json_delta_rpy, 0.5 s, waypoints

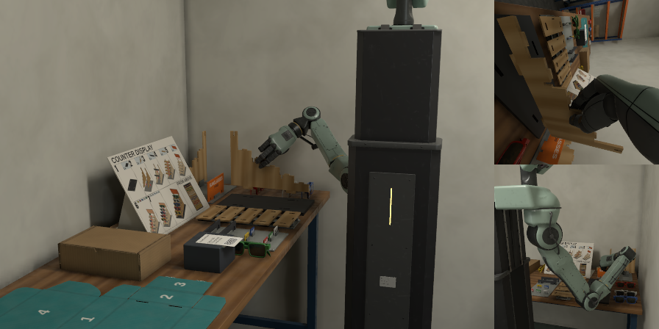R 296 525 153, 0 75 -66, -100 4 5, 0, tips 19 47 148, 30 67 150, 8 66 149, -14 52 67. Base. Camera -1967 -140 656, 93 30 -21, 30 -95 -1

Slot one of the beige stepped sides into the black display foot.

{"arm": {"position": {"x": -1.7, "y": -4.3, "z": -21.6}, "rotation": {"roll": -0.4, "pitch": 0.1, "yaw": 5.1}, "thumb": {"thumb_x": 2.9, "thumb_y": 24.6, "thumb_z": -10.5}, "index": {"index_x": -2.3, "index_y": -12.2, "index_z": -4.7}, "middle": {"middle_x": -0.9, "middle_y": -12.5, "middle_z": -6.1}, "ring": {"ring_x": 0.0, "ring_y": 0.1, "ring_z": 0.0}}, "base": {"forward": 0.1, "left": 0.0, "turn_left": 0.0}}
